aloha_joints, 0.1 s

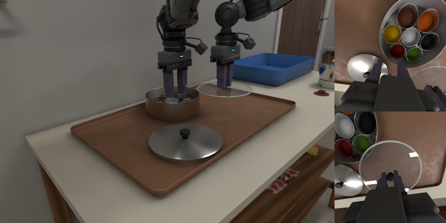R joints -23 16 -46 99 18 -71 31, 158 -77 109, 0 0 -100, 0 -100 0, 21. L joints -17 10 -39 93 11 -73 29, 227 78 106, 0 0 -100, 0 -100 0, 44. Torso joints 713. Base. Camera -276 576 326, 69 -62 -37, -68 -73 -4
[-0.304, 0.173, -0.672, 1.629, 0.198, -1.280, 0.498, 0.46, -0.398, 0.276, -0.809, 1.722, 0.320, -1.237, 0.537, 0.22, 0.713, 0.000, 0.000, 0.000]

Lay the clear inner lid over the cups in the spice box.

[-0.429, 0.244, -0.607, 1.725, 0.172, -1.236, 0.483, 0.46, -0.296, 0.188, -0.811, 1.642, 0.310, -1.290, 0.525, 0.10, 0.713, 0.000, 0.000, 0.000]
